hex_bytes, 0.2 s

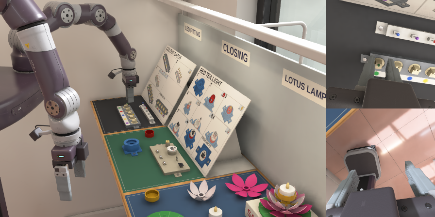R -239 539 799, 1 100 -1, -12 -1 -99, 94. L -171 646 1675, -1 100 -1, 30 -1 -96, 24. Base. Camera 700, -1 39 92, 100 2 0

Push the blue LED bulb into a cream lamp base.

80080080080080080000096E8707B280B7FD801B55800800800
